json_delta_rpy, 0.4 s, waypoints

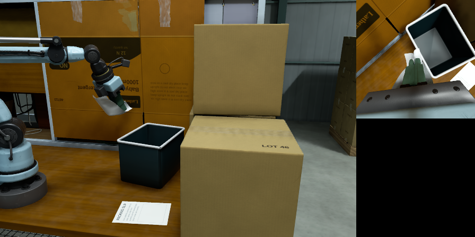R 266 215 242, 23 39 -89, 86 -51 -1, 2. Camera 649 -721 494, -18 94 -28, 98 19 0

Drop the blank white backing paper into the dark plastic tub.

{"arm": {"position": {"x": 85.5, "y": 30.5, "z": -22.0}, "rotation": {"roll": 2.7, "pitch": -2.1, "yaw": -0.9}, "grip": 0.04}}
